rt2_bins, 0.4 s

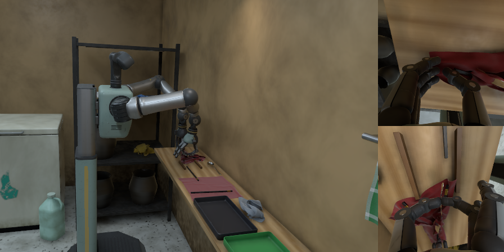R 490 -70 47, -14 1 -99, -99 1 14, 0, tips 0 -9 128, 23 79 145, 0 7 130, -23 79 145. L 514 161 25, 2 3 -100, 2 -100 -3, 4, tips 0 12 145, 23 -9 147, 0 -10 147, -23 -9 146. Base. Camera -91 -1903 691, 29 93 -23, 96 -29 6

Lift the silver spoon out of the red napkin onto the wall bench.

0 128 119 129 128 128 128 255 128 129 128 128 128 128 128 128 128 128 127 129 128 128 128 128 128 128 220 128 127 127 128 128 128 128 128 128 128 128 128 128 128 128
